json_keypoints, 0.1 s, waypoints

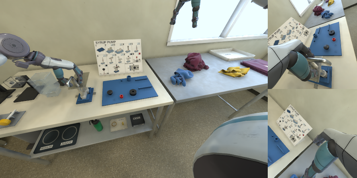R 600 -620 411, 0 0 -100, 100 0 0, 119, tips 21 -14 152, 30 130 154, 6 130 155. L 763 28 148, -3 -3 -100, -23 97 -2, 26, tips 21 -35 153, 34 -81 154, 9 -81 154. Base. Camera 220 -45 478, 62 -40 -68, -54 -84 0
{"right": {"points": [600.6, -620.4, 531.2, 530.9, -620.4, 411.3, 669.9, -620.4, 411.1], "thumb": [21.3, -13.6, 151.9], "index": [29.9, 129.6, 153.6], "middle": [5.7, 130.3, 154.5]}, "left": {"points": [766.0, 31.7, 268.2, 757.3, 50.5, 147.8, 768.0, 5.7, 148.8], "thumb": [21.4, -34.7, 153.3], "index": [33.5, -81.1, 154.5], "middle": [8.9, -81.2, 154.3]}, "base": [0.0, 0.0, 0.000]}

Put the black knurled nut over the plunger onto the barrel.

{"right": {"points": [601.4, -619.8, 530.2, 531.9, -619.8, 410.1, 670.9, -619.8, 410.2], "thumb": [21.2, -13.5, 151.9]}, "left": {"points": [766.0, 31.7, 318.2, 755.2, 59.3, 197.6, 770.1, -3.1, 199.0], "thumb": [21.4, -24.1, 153.3], "index": [33.5, -91.8, 154.5], "middle": [8.9, -91.9, 154.3]}}
